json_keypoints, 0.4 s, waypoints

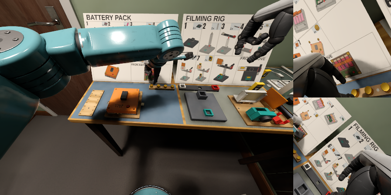R 478 -332 217, 0 0 -100, 100 0 0, 16, tips 15 25 125, 15 69 126, 6 43 74. L 605 -92 57, 0 0 -100, -97 -25 0, 16, tips 16 -25 125, 15 -68 126, 7 -44 74. Base. Head -9 49. Camera 249 -12 343, 65 -10 -75, -16 -99 0
{"right": {"points": [477.5, -331.1, 337.4, 459.5, -331.6, 217.3, 496.0, -331.7, 217.4], "thumb": [14.9, 24.8, 124.5], "index": [15.3, 69.2, 125.6], "middle": [6.3, 43.3, 74.1]}, "left": {"points": [605.4, -92.5, 176.7, 588.2, -96.5, 56.7, 622.7, -87.5, 56.8], "thumb": [15.6, -25.4, 124.7], "index": [14.9, -68.2, 125.8], "middle": [6.7, -43.7, 73.9]}, "base": [0.0, 0.0, 0.000], "head": [-0.156, 0.849]}

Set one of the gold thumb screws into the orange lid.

{"right": {"points": [477.7, -331.1, 337.1, 459.6, -331.7, 217.0, 496.2, -331.7, 217.1], "thumb": [14.9, 24.3, 124.5], "index": [15.2, 69.1, 125.7], "middle": [6.2, 43.6, 73.7]}, "left": {"points": [605.4, -92.4, 146.9, 588.3, -96.2, 26.9, 622.4, -87.3, 26.9], "thumb": [15.5, -25.1, 124.6], "index": [14.7, -68.0, 125.7], "middle": [6.7, -43.0, 73.4]}, "head": [-0.157, 0.849]}
